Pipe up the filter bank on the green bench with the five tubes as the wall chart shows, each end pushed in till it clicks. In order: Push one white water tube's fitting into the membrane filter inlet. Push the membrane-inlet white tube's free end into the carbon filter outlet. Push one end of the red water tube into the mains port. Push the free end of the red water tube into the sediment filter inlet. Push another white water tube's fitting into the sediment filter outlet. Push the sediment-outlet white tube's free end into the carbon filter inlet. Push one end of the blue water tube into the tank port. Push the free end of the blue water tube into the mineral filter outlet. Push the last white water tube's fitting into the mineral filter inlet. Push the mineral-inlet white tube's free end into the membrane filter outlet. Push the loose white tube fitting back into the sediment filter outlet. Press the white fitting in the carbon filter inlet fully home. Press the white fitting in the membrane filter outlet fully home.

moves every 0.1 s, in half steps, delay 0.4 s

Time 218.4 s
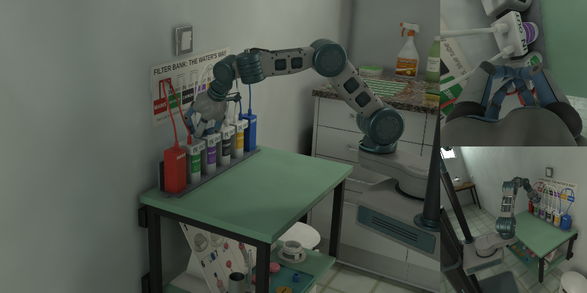C519 R478631664464585538481534408006t500486656i510500655m500511654r484500657e569566637

R497534501493500491500
R497528501495498492500
hold
hold
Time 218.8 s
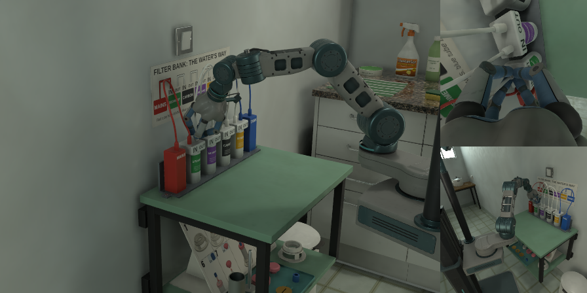C519 R478632664465586537482533407006t500486656i510500655m500511654r484500657e569566637

R498512499
R500498500497500493500
R500494500
hold
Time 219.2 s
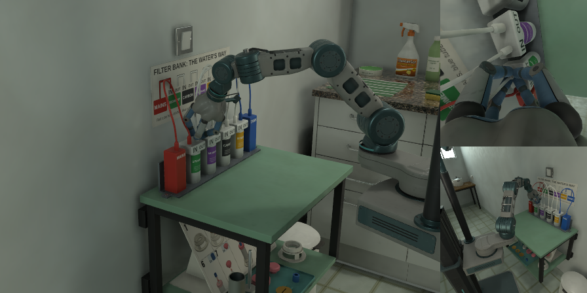C519 R478632664465587535483531407005t500486656i510500655m500511654r484500657e568567638

hold
R500500500500500500500
hold
hold
